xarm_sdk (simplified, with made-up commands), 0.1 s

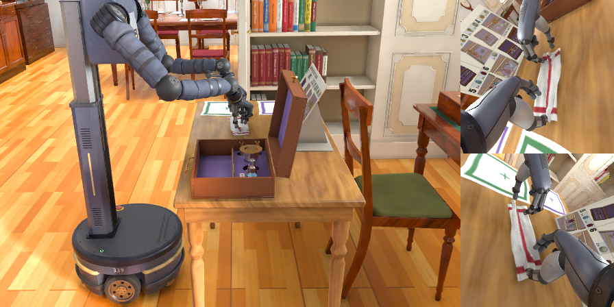R 554 -30 45, 0 0 -100, 55 83 0, 45, tips 15 17 125, 23 77 125, 6 77 125, -10 40 66, -21 39 60. L 535 140 47, 1 1 -100, -61 79 0, 45, tips 15 -17 124, 24 -77 126, 6 -77 125, -10 -40 66, -22 -39 60. Base. Camera 500 -2034 742, 0 92 -39, 100 -1 -2
right.set_servo_cartesian([553.8, -29.8, 45.1, -179.9, -0.2, 146.3])
right.set_gripper_position(397)
right.move_thumb(15.0, 17.0, 124.6)
right.move_index(23.4, 76.6, 125.5)
right.move_middle(6.4, 77.0, 125.2)
right.move_ring(-10.2, 40.3, 65.8)
right.move_little(-21.1, 39.0, 59.7)
left.set_servo_cartesian([535.2, 140.0, 46.6, 179.8, 0.5, -142.4])
left.set_gripper_position(396)
left.move_thumb(14.9, -17.2, 124.4)
left.move_index(24.0, -77.2, 125.6)
left.move_middle(6.3, -76.8, 125.2)
left.move_ring(-9.8, -40.4, 65.7)
left.move_little(-21.6, -38.8, 59.6)
base.move(0.0, 0.0, 0.0)

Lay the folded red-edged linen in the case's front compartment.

right.set_servo_cartesian([555.9, -30.8, 44.0, -179.9, -0.3, 154.3])
right.set_gripper_position(400)
right.move_thumb(15.1, 16.8, 124.6)
right.move_index(23.4, 76.7, 125.5)
right.move_middle(6.4, 77.3, 125.1)
right.move_ring(-10.3, 39.8, 66.2)
right.move_little(-20.8, 38.9, 59.8)
left.set_servo_cartesian([536.2, 138.9, 45.5, 179.9, -0.2, -149.9])
left.set_gripper_position(398)
left.move_thumb(15.0, -17.0, 124.4)
left.move_ring(-9.8, -40.4, 65.9)
left.move_little(-21.2, -39.7, 58.9)
